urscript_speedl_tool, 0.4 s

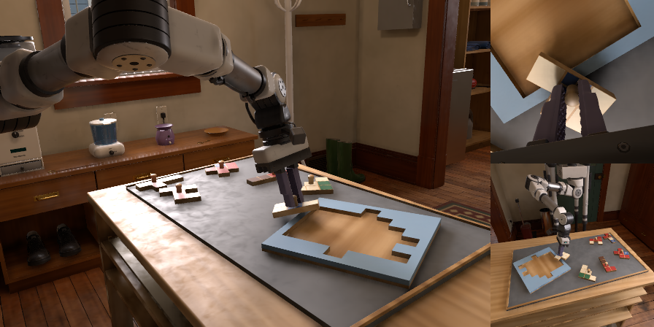R 83 322 824, 21 97 -13, -79 9 -60, 14. Base. Camera 382, -1 28 96, 100 5 0

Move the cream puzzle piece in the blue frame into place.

speedl(in_tool([0.063, 0.019, -0.070, -0.11, -0.26, 0.24]), a=5)
rq_move(255)
set_base([0.000, 0.000, 0.000])
